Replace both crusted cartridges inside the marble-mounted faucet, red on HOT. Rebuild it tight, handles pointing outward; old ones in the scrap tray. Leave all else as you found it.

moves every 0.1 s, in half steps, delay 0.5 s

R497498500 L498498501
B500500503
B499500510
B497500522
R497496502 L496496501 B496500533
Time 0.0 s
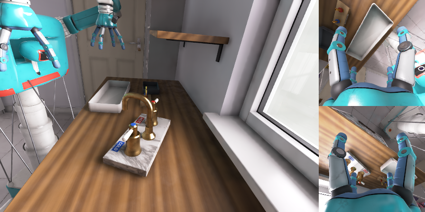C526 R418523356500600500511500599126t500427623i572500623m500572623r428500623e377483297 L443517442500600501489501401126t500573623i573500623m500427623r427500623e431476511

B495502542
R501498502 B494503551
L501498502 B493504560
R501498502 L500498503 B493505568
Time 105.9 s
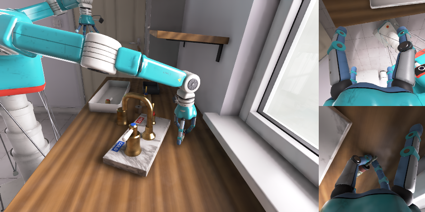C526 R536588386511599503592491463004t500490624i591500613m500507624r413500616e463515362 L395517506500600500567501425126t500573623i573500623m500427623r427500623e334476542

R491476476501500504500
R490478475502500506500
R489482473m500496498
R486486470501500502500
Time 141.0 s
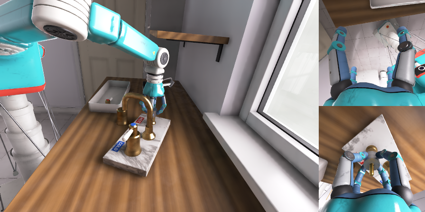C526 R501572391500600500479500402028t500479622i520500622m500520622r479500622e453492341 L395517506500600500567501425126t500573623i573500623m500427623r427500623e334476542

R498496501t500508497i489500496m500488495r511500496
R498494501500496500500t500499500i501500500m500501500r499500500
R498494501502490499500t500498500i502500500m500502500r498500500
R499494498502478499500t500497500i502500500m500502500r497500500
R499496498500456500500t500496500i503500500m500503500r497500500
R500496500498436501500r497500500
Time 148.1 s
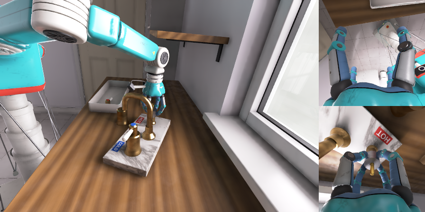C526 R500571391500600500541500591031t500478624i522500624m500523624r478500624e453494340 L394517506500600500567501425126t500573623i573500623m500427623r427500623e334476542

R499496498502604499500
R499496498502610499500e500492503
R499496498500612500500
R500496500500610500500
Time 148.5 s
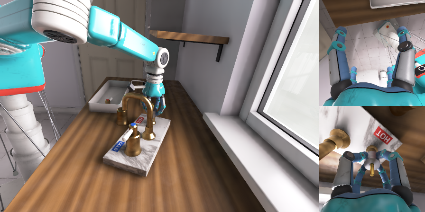C526 R500572391500600500551500586029t500479622i521500622m500521623r479500622e453494340 L394517506500600500567501425126t500573623i573500623m500427623r427500623e334476542

R499496498502610499500
R499496498502610499500
R499496498500612500500m500473483r527500484
R499496498500610500500
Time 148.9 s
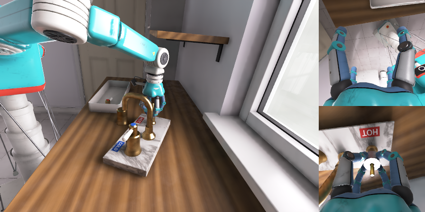C526 R500572391500600500596500528029t500479622i521500622m500521623r479500622e453493340 L394517506500600500567501425126t500573623i573500623m500427623r427500623e334476542

R499496498502610499500t500518490e500492503
R499496498502610499500
R499496498500608500500
R499496498500600500500
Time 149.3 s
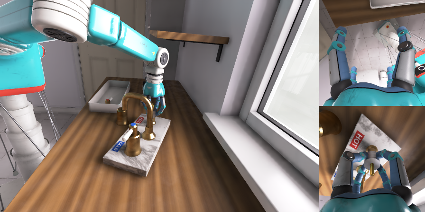C526 R500572391500600500585500447029t500479622i521500622m500521623r479500622e453493340 L395517506500600500567501425126t500573623i573500623m500427623r427500623e334476542

R499494498502584499500
R499494498502550499500
R499494498500518500500
hold
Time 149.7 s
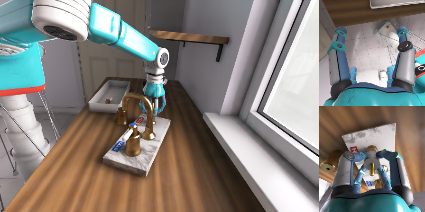C526 R501572391500600500518500402029t500479622i521500622m500521622r479500622e453493341 L394517506500600500567501425126t500573623i573500623m500427623r427500623e334476542

hold
Rt500510496i486500494m500485494r515500494
R499494498500496500500t500499500i499500500m500499500r501500500
R499494498500490500500t500498500i501500500m500501500r499500500
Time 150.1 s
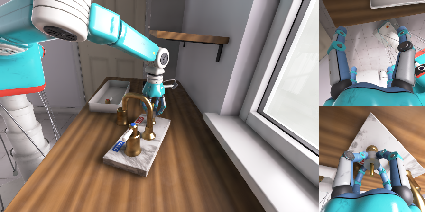C526 R501572391500600500459500409029t500479622i521500622m500521622r479500622e453493341 L395517506500600500567501425126t500573623i573500623m500427623r427500623e334476542

R497496500499480498500t500498500i502500500m500502500r498500500
R497496500499458498500t500497499i503500499m500503499r497500499
R499498498500434500500t500497500i503500500m500503500r497500500
R499498498500412500500t500498500i503500500m500503500r497500500
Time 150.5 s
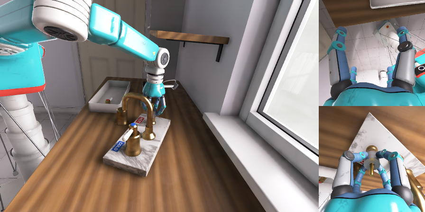C526 R501572391500600500459500409030t500479622i522500623m500522623r478500623e453493341 L395517506500600500567501425126t500573623i573500623m500427623r427500623e334476542

R499498498500398500500t500499500i503500500r497500500
R497498500500392500500t500498500m500502500e501498502
R499498498498390501500i502500500m500502500r498500500
R500496500498390501500
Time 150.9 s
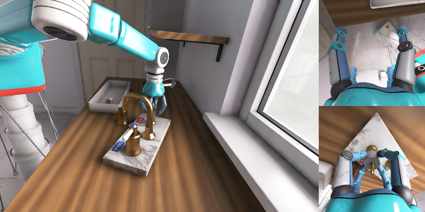C526 R501571391500600500489500401037t500474622i525500623m500525623r475500623e453493341 L394517506500600500567501425126t500573623i573500623m500427623r427500623e334476542

R500498500500390500500
R499498498500390500500
R499496498500390500500
R497496500500390500500e500494503
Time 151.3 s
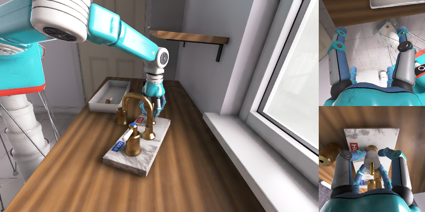C526 R500571391500600500556500417041t500473622i527500623m500527623r473500623e453493340 L394517506500600500567501425126t500573623i573500623m500427623r427500623e334476542

R499498498498390501500
R500496500498390501500
R499498498500392500500t500502500i497500500m500497500r503500500
R499498498500406500500t500510500i489500500m500489500r511500500
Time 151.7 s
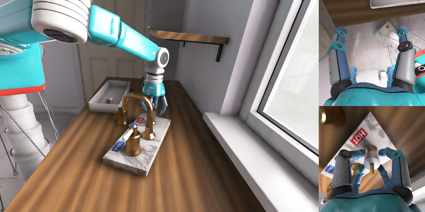C526 R501571391500600500599500486043t500472622i528500623m500528623r472500623e453494340 L394517506500600500567501425126t500573623i573500623m500427623r427500623e334476542

R499498498500424500500i489500500
R497498500500456500500t500502500i496500499m500496499r504500499
Rt500509495i484500492m500484492r516500492
R499498498500498500500t500519489i471500482m500471482r529500482
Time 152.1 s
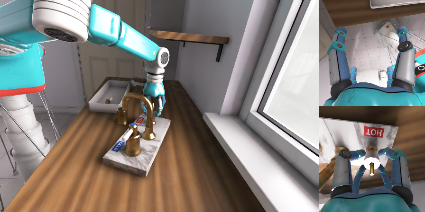C526 R501571391500600500570500571042t500472622i528500623m500528623r472500623e453494340 L395517506500600500567501425126t500573623i573500623m500427623r427500623e334476542

R499498498500506500500t500524485i465500475m500465475r535500475
R499498498500536500500m500465475
R499496498500570500500t500523485r535500475
R499496498500594500500t500523485i465500475m500465475
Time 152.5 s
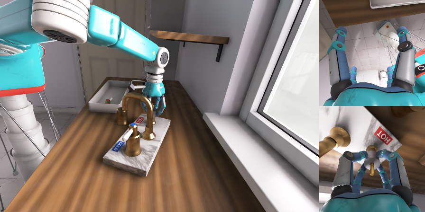C526 R500571391500600500541500591033t500477623i523500623m500523624r477500624e453494340 L394517506500600500567501425126t500573623i573500623m500427623r427500623e334476542

R500496500502604499500r535500475
R499496498502608499500e500490503
R499496498500610500500
R500496500500612500500
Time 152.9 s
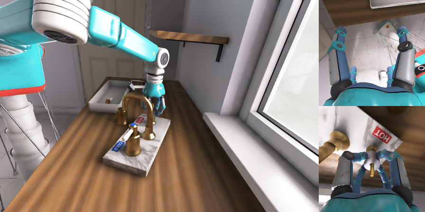C526 R500572391500600500557500582029t500479621i521500622m500521622r479500622e453494340 L394517506500600500567501425126t500573623i573500623m500427623r427500623e334476542

R499496498500610500500
R499496498502610499500
R499496498502610499500
R499494498500610500500
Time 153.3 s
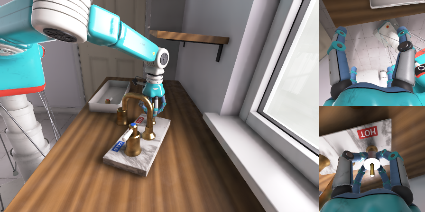C526 R500572391500600500598500518028t500479621i521500622m500521622r479500622e453493340 L395517506500600500567501425126t500573623i573500623m500427623r427500623e334476542

R499494498500610500500
R499496498502610499500
R499494498502608499500e500490503
R499494498500600500500
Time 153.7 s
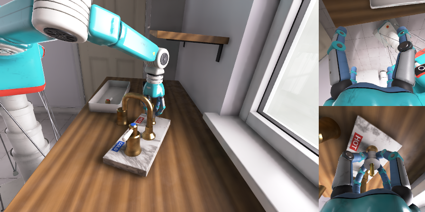C526 R500572391500600500579500439029t500479621i521500622m500521622r479500622e453493341 L395517506500600500567501425126t500573623i573500623m500427623r427500623e334476542

R499494498500586500500
R499494498502550499500
R499494498502518499500
hold
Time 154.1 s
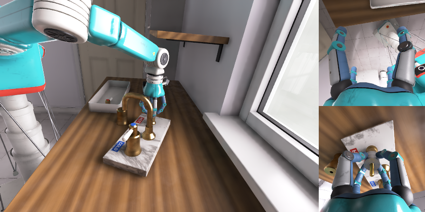C526 R501572391500600500508500400029t500479621i521500622m500521622r479500622e453493340 L395517506500600500567501425126t500573623i573500623m500427623r427500623e334476542

hold
hold
hold
hold
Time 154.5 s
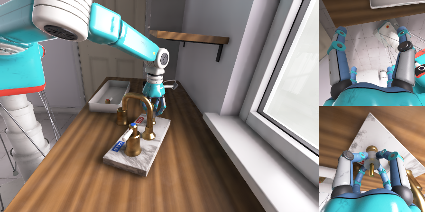C526 R501572391500600500458500409029t500479621i521500622m500521622r479500622e453492341 L395517506500600500567501425126t500573623i573500623m500427623r427500623e334476542

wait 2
R499492498500498500500t500513494i480500490m500480490r520500490
R499492498500496500500t500499500i499500500m500499500r501500500
R499492498500490500500t500499500i501500500m500501500r499500500
R499494498500480500500t500498500i502500500m500502500r498500500
R497496500500458500500t500498499i502500499m500502499r498500499
R497498500500434500500t500498500
R499498498500412500500t500499500
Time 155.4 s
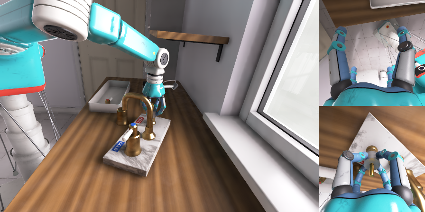C526 R501572391500600500458500409029t500479621i521500622m500521622r479500622e453492341 L395517506500600500567501425126t500573623i573500623m500427623r427500623e334476542

R499498498500398500500t500501500
R499498498500392500500t500500501i502500500m500502500r498500500
R497496500500390500500t500498501i503500501m500503501r497500501
R499498498499390498500e500494503
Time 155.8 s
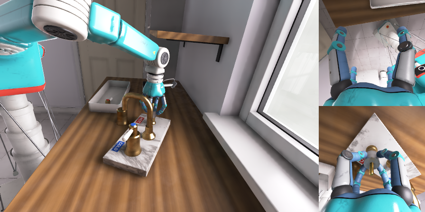C526 R501571391500600500482500402035t500476621i524500622m500524622r476500622e453493341 L394517506500600500567501425126t500573623i573500623m500427623r427500623e334476542

R499498498500390500500t500498501i502500501
R498496501500390500500t500498501i502500501m500501501
R499498498498390501500
R499498498500390500500t500499500m500501500r499500500
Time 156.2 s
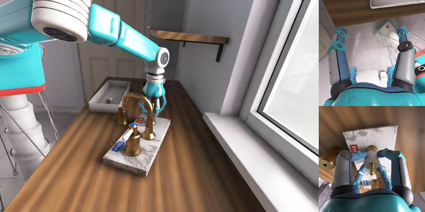C526 R501571391500600500547500412036t500476622i525500622m500525622r475500622e453493340 L394517506500600500567501425126t500573623i573500623m500427623r427500623e334476542

R500498500500390500500t500499500
R499496498499390498500
R499496498500392500500t500504500i495500500m500496500r503500500
R499498498498406501500t500511500i489500500m500489500r511500500
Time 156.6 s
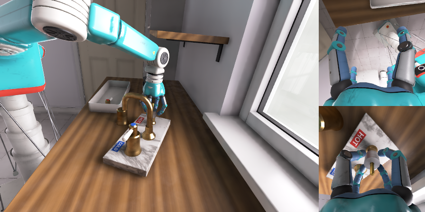C526 R500571391500600500597500476041t500473623i527500623m500528623r472500623e453493340 L394517506500600500567501425126t500573623i573500623m500427623r427500623e334476542

R498498501500424500500t500511500m500489500
R497498500500456500500t500503498i493500497m500494498r505500498
Rt500513492i479500488m500480489r519500490
Rt500522486i467500477m500468478r531500479
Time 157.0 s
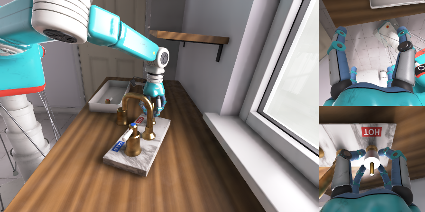C526 R501571391500600500583500556043t500472623i528500623m500528623r472500623e453494340 L394517506500600500567501425126t500573623i573500623m500427623r427500623e334476542

R500498500500506500500t500519489i472500483m500472483r527500484
R500496500500536500500t500518490i473500484m500473484e501492504
R499496498502570499500m500474485r526500486
R499496498502592499500
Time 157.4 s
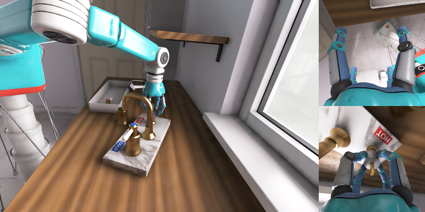C526 R500571391500600500541500591032t500478624i523500624m500523624r477500624e453494340 L394517506500600500567501425126t500573623i573500623m500427623r427500623e334476542

R499496498500604500500
R500496500500610500500
R499496498500610500500
R499496498502610499500
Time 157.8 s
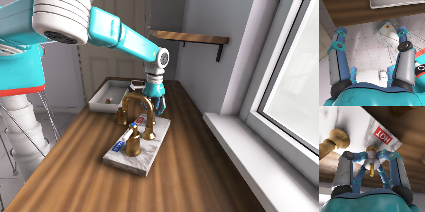C526 R500572391500600500551500586029t500479622i521500622m500522622r478500622e453494340 L394517506500600500567501425126t500573623i573500623m500427623r427500623e334476542

R499496498502610499500e498492501
R499496498500610500500
R499496498500610500500
R499496498500612500500
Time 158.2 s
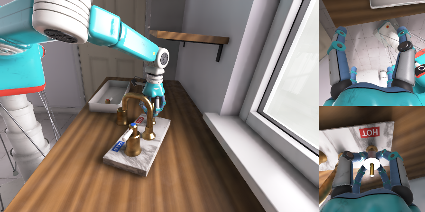C526 R500572391500600500596500528029t500479622i521500622m500522622r478500622e453494340 L395517506500600500567501425126t500573623i573500623m500427623r427500623e334476542

R499496498502612499500
R499496498502610499500
R499494498500608500500
R499494498500600500500e500492503
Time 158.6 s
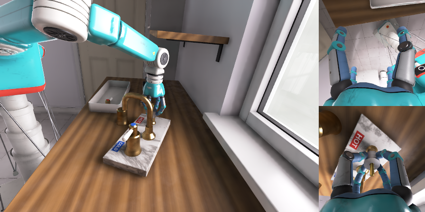C526 R501572391500600500585500447029t500479622i521500622m500522622r478500622e453493341 L395517506500600500567501425126t500573623i573500623m500427623r427500623e334476542

R499496498500584500500
R499494498500550500500
hold
hold
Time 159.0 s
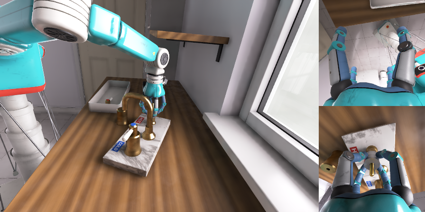C526 R501572391500600500517500402029t500479622i521500622m500522622r478500622e453493341 L395517506500600500567501425126t500573623i573500623m500427623r427500623e334476542

hold
Rt500509496i486500494m500486494r514500494
R497494500500496497500t500501500i499500500m500499500r501500500
R497494500500490497500t500499500i501500500m500501500r499500500
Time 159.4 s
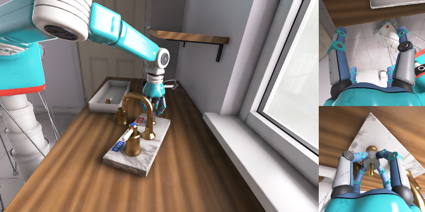C526 R501572391499600500458500409029t500479622i521500622m500522622r478500622e454492341 L395517506500600500567501425126t500573623i573500623m500427623r427500623e334476542

R499496498500480500500t500498500i502500500m500502500r497500500
R499496498498458501500t500497499i502500499m500503499r497500499
R499498498498434501500r498500500
R499498498500414500500t500498500i504500500m500503500r498500500
R497498500500398500500t500498501r498500501
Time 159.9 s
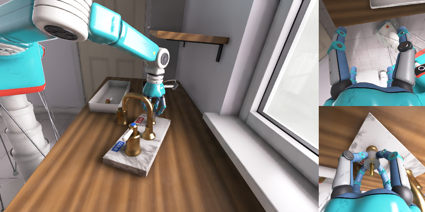C526 R501572391500600500459500409031t500478622i522500623m500522623r478500622e453492341 L395517506500600500567501425126t500573623i573500623m500427623r427500623e334476542

R497498500500390500500t500498501i503500501m500502501r498500501
R499498498500390500500t500498501m500502501r498500501
R499496498500390500500e501498502
R499496498498390501500i501500500
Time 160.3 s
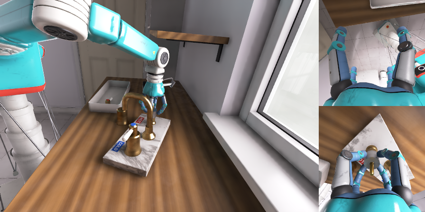C526 R501571391500600499490499401037t500475622i524500622m500525622r475500622e453493341 L394517506500600500567501425126t500573623i573500623m500427623r427500623e334476542

R500498500500390500500t500499500r499500500
R500498500500390500500
R499498498500390500500
R497498500500390500500
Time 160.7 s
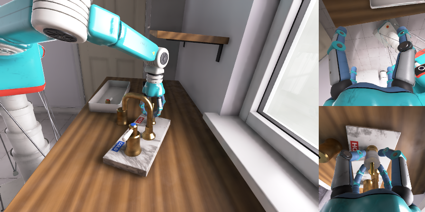C526 R501572391500600500564500423042t500473623i528500623m500528623r473500623e453493340 L394517506500600500567501425126t500573623i573500623m500427623r427500623e334476542

R499496498498390501500e500494503
R499496498497392500500t500504500i496500500m500496500r504500500
R498496501500406500500t500511500i488500500m500489500r512500500
R499498498500426500500t500509500i491500500m500491500r509500500
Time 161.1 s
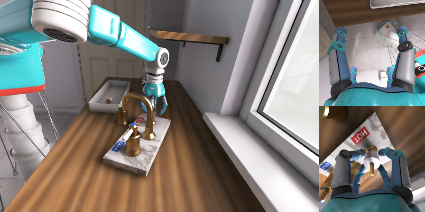C526 R501572391500600500600500496043t500472623i528500623m500528623r472500623e453494340 L395517506500600500567501425126t500573623i573500623m500427623r427500623e334476542

R500498497500456500500t500507497i488500495m500488495r512500495
Rt500516491i476500486m500475486r524500486
Rt500525484i465500475m500464474r535500475
R499498498500506500500t500526483i463500473m500463473r537500473
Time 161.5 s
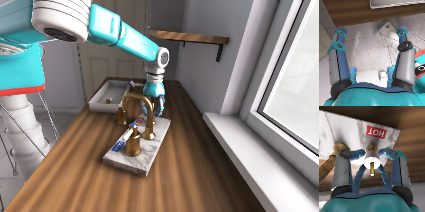C526 R501571391500600500570500572042t500472623i528500623m500528623r472500623e453493340 L394517506500600500567501425126t500573623i573500623m500427623r427500623e334476542

R499498498500536500500m500463473
R499496498502570499500
R499496498502592499500
R499496498500604500500
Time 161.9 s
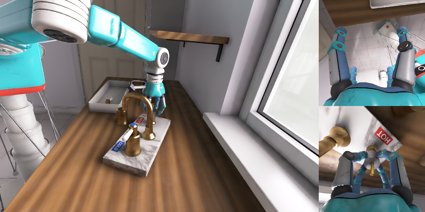C526 R501572391500600500540500592030t500478622i522500623m500522623r478500623e453494340 L394517506500600500567501425126t500573623i573500623m500427623r427500623e334476542

R499496498500610500500
R499496498500610500500
R499496498500610500500e501492504
R499496498502610499500
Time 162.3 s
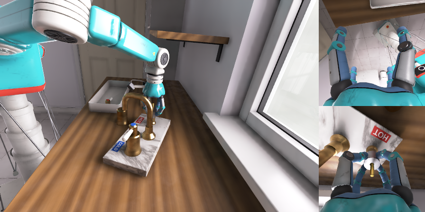C526 R500572391500600500570500571028t500479622i521500622m500521622r479500622e453494340 L395517506500600500567501425126t500573623i573500623m500427623r427500623e334476542

R499496498502612499500
R499496498500610500500
R499496498500610500500
R499496498502610499500
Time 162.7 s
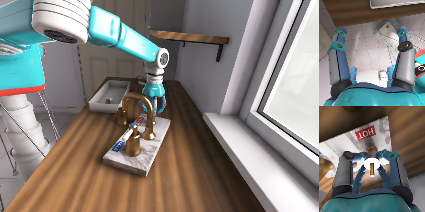C526 R500572391500600500600500507028t500479622i521500622m500521622r479500622e453494340 L395517506500600500567501425126t500573623i573500623m500427623r427500623e334476542

R499496498502610499500
R499496498500608500500e500494503
R499496498500600500500
R499496498502586499500
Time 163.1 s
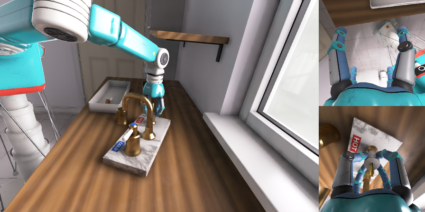C526 R501572391500600500572500431028t500479622i521500622m500521622r479500622e454493341 L395517506500600500567501425126t500573623i573500623m500427623r427500623e334476542

R499496498502550499500
R499496498500516500500
hold
hold
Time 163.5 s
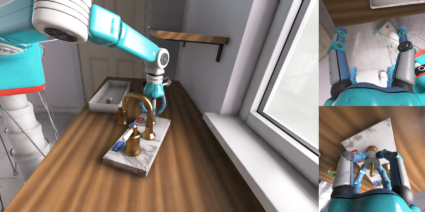C526 R501572391500600500498500400028t500479622i521500622m500521622r479500622e454493341 L395517506500600500567501425126t500573623i573500623m500427623r427500623e334476542

hold
Rt500520489i471500482m500470481r529500482
R499494498500496500500t500507497i489500495m500489495r511500495
R499494498500490500500t500499500i501500500m500501500r499500500
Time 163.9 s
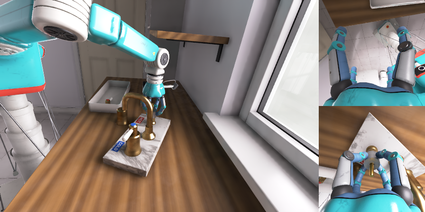C526 R501572391500600500458500409028t500479622i521500622m500521622r479500622e454493341 L395517506500600500567501425126t500573623i573500623m500427623r427500623e334476542

R499496498500480500500t500498500i502500500m500502500r498500500
R499496498500458500500t500497500i503500500m500503500r498500500
R497496500500434500500r498500500
R497498500500412500500t500498500i502500500m500502500
R499498498500398500500t500499500i503500500m500503500r497500500
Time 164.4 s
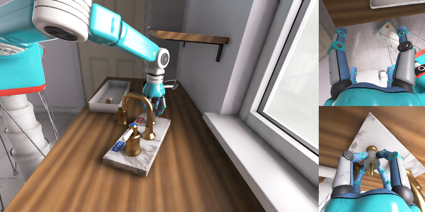C526 R501572391500600500460500408030t500478622i522500622m500522623r478500622e454493341 L395517506500600500567501425126t500573623i573500623m500427623r427500623e334476542

R499498498500392500500t500498500i503500500e498494501
R499498498500390500500r497500500
R500496500500390500500t500498501
R499498498500392500500t500498501i501500500m500501500
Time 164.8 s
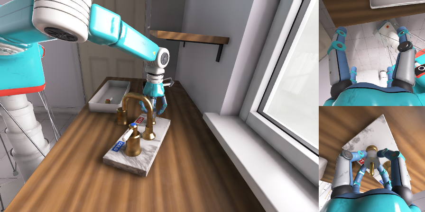C526 R500572391500600500498500400037t500475622i525500623m500525623r475500623e454493341 L394517506500600500567501425126t500573623i573500623m500427623r427500623e334476542

R499496498500390500500
R499496498500390500500
R498498501500390500500
R499498498500390500500
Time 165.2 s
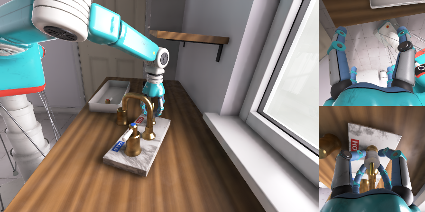C526 R501572391500600500572500431041t500473622i527500623m500527623r472500623e453493341 L394517506500600500567501425126t500573623i573500623m500427623r427500623e334477542

R499498498500390500500
R499496498499392498500t500504500i497500500m500497500r503500500e501498502
R497498500497404500500t500512500i489500500m500489500r511500500
R498498501500424500500t500511500
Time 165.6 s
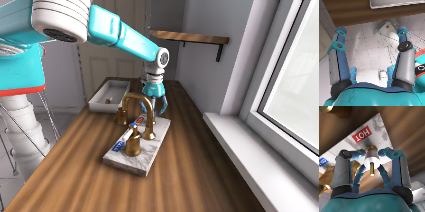C526 R501572391500600500600500507043t500472623i528500623m500528623r472500623e453494340 L394517506500600500567501425126t500573623i573500623m500427623r427500623e334476542

R500498500500458500500t500504499i495500499m500495499r505500499
R500498500500486500500t500513492i482500490m500481490r519500490
Rt500523485i469500479m500467478r532500479
R499498498500506500500t500527482i464500474m500463473r536500473
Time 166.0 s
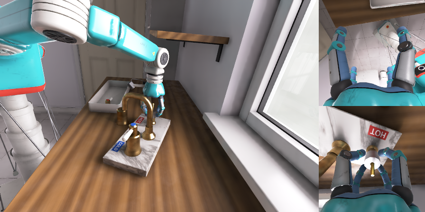C526 R500572391500600500557500582036t500476623i525500623m500525623r474500623e453494340 L394517506500600500567501425126t500573623i573500623m500427623r427500623e334476542

R499496498500536500500
R500496500500570500500
R500496500502592499500r535500475
R499496498502604499500e500490503
